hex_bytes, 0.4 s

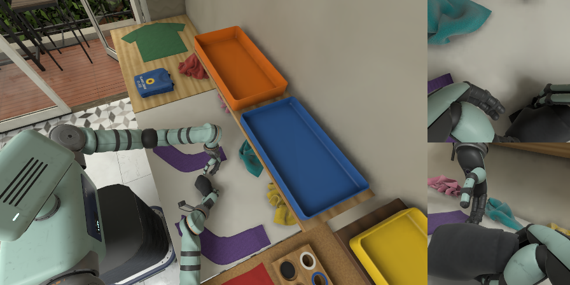R -9 895 261, -6 82 57, 83 -27 48, 15, tips 13 24 104, 18 53 105, 4 51 105. L -14 849 340, -45 62 -65, -62 -73 -27, 37, tips 13 -15 105, 18 -64 106, 3 -64 106. Base. Camera 1696, 1 86 51, 100 -1 0

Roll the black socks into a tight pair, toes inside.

81182B7ECA927B37F9CA28008008008008008008008327FF7AD8E67D4B4A8F88756638048327F48017CE7FA7FF7CA7F4800800800
